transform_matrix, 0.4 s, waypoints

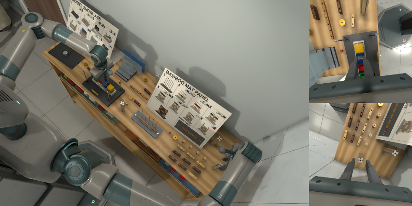R 436 -760 140, 0 0 -100, 100 6 0, 40. L 533 41 91, 0 1 -100, -98 18 0, 17. Base. Camera 73 -467 1141, 42 15 -89, 50 -86 9
right matrix: -0.062 0.998 -0.002 0.436 0.998 0.062 0.002 -0.760 0.002 -0.002 -1.000 0.140; gripper: 0.040
left matrix: -0.176 -0.984 0.000 0.533 -0.984 0.176 0.011 0.041 -0.011 0.002 -1.000 0.091; gripper: 0.017
base: 0.000 0.000 0.000

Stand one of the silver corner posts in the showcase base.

right matrix: -0.088 0.996 -0.003 0.435 0.996 0.088 0.002 -0.761 0.003 -0.003 -1.000 0.098
left matrix: -0.176 -0.984 0.000 0.533 -0.984 0.176 0.011 0.040 -0.011 0.002 -1.000 0.082; gripper: 0.014
